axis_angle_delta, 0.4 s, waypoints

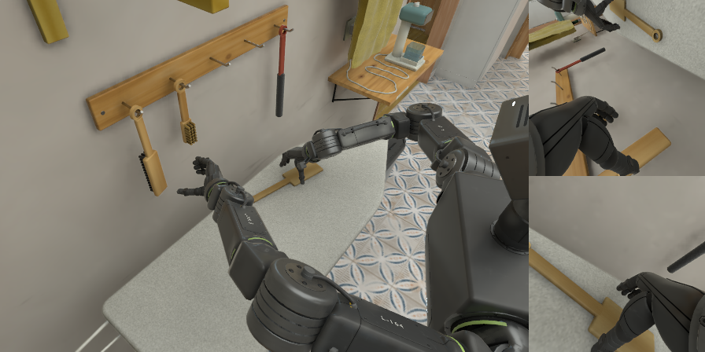R 471 -394 914, 4 5 -100, 80 -60 0, 81, tips 13 -10 103, 18 88 105, 4 88 105, -11 89 103, -24 87 86. L 672 -109 1100, 93 -9 -34, 12 99 6, 68, tips 13 1 104, 17 -80 105, 4 -79 105, -11 -80 102, -23 -81 89. Camera 354 432 1744, 17 -68 -72, -96 -27 3

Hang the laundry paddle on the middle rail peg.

right position: 0.0 -0.1 -1.0; gripper: 7.4; thumb: 0.0 0.8 0.1; index: 0.0 -0.5 0.1; middle: 0.0 -0.4 0.0; ring: 0.0 -0.4 0.0; little: 0.0 -0.4 0.2
left position: 0.0 0.0 0.0; gripper: 6.8; thumb: 0.0 0.0 0.0; index: 0.0 0.0 0.0; middle: 0.0 0.0 0.0; ring: 0.0 0.0 0.0; little: 0.0 0.0 0.0
